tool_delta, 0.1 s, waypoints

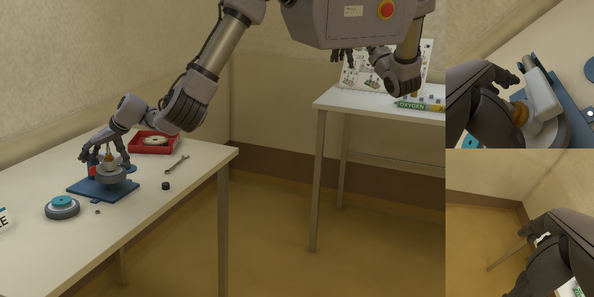R 450 412 1908, 0 100 0, -33 0 94, 96, tips 15 -12 123, 26 105 124, 5 106 125, -16 106 122, -40 102 103. L -359 632 1476, -2 100 2, 93 2 -38, 96, tips 15 22 118, 27 -114 121, 5 -117 119, -17 -117 116, -42 -111 96. Base. Camera 737, 0 37 93, 100 0 0

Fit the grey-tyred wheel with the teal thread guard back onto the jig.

L500500495t500501500i500496497m500500500r500500500l500500500 B500500500
